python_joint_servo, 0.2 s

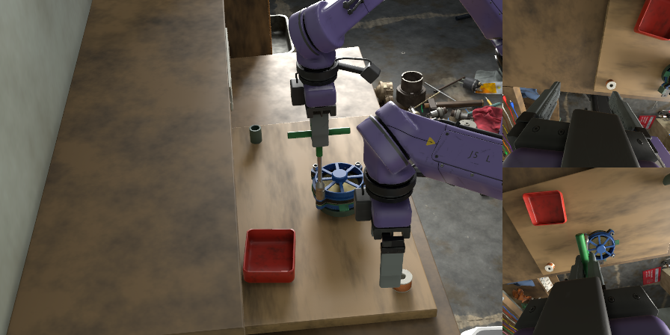R joints 148 4 45 80 4 -96 70, 489 -24 215, -1 0 -100, 5 -100 0, 11. L joints 170 48 30 114 -14 -103 70, 410 261 206, 0 0 -100, 0 -100 0, 94. Torso joints 607. Base. Camera 538 1027 982, 6 -78 -62, -100 -1 -7
right.servo_j([2.585, 0.070, 0.784, 1.397, 0.072, -1.673, 1.218])
right.gripper.move(0.011)
left.servo_j([2.959, 0.831, 0.531, 1.994, -0.243, -1.803, 1.225])
left.gripper.move(0.094)
torso.move(0.607)
base.move(0.000, 0.000, 0.000)

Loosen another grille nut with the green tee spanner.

right.servo_j([2.486, 0.161, 0.936, 1.404, -0.068, -1.739, 0.747])
right.gripper.move(0.000)
left.servo_j([2.959, 0.830, 0.531, 1.995, -0.244, -1.802, 1.226])
